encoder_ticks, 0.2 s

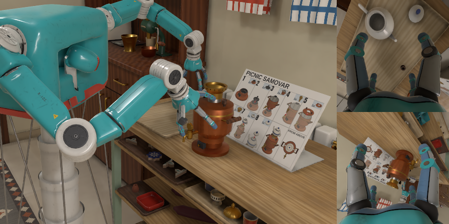R joints 48 17 -32 98 -129 80 95, 509 8 248, 31 60 -74, -82 56 11, 126, tips 0 -73 123, 72 0 123, 0 72 123, -72 0 123. L joints 40 99 -62 102 -99 70 64, 344 611 171, -3 27 -96, 72 68 17, 126, tips 0 71 123, 71 0 123, 0 -71 123, -71 0 123. Torso joints 484. Base. Camera 734 -1048 675, -27 89 -36, 95 30 4
2600,2247,1685,3165,584,2953,3127,126,0,-73,123,72,0,123,0,72,123,-72,0,123,2498,3175,1337,3207,917,2842,2778,126,0,71,123,71,0,123,0,-71,123,-71,0,123,484,0,0,2048

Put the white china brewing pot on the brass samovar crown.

2600,2246,1685,3164,584,2953,3127,126,0,-73,123,72,0,123,0,72,123,-72,0,123,2474,3165,1324,3158,906,2839,2848,126,0,71,123,71,0,123,0,-70,123,-71,0,123,484,0,0,2048
